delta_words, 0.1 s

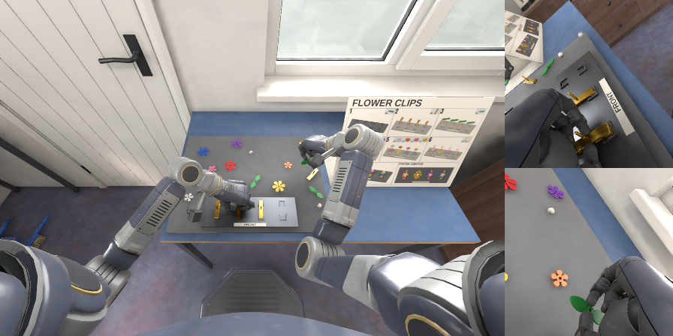R 193 568 407, 0 100 0, -51 1 86, 1, tips 19 34 106, 18 56 109, 7 44 67, -10 42 59, -21 41 53. L -41 613 249, 5 100 -2, -100 5 -1, 3, tips 17 -34 106, 18 -58 108, 7 -45 63, -10 -43 56, -22 -42 51. Base. Head 0 56. Camera 628, 0 83 56, 100 0 0

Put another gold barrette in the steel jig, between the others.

R right 0 close 1t499503499i501496498m500500500r500500501l500500500 L right 2 down 1 away 1 tipaway 0 close 3t501496498i501504498m500500501r500501500l501500500 E501500
